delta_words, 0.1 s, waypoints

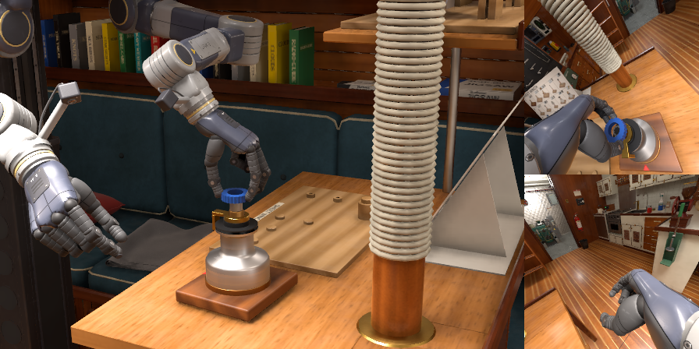R -194 357 875, 71 71 5, 6 1 -100, 20, tips 15 23 124, 15 71 125, 6 43 74, -10 41 66, -21 39 59. L -50 387 1172, -1 100 -1, -98 -1 20, 38, tips 15 -19 124, 24 -73 126, 6 -73 125, -10 -43 55, -22 -41 51. Base. Camera 1440, 0 29 96, 100 1 0

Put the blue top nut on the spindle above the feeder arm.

R away 1 ccw 1 close 1t500500500i500500500m500500501r500500500l500500500 L down 17 tipaway 1 close 15t501486497i499508498m500506498r500500500l500500500 B500500500
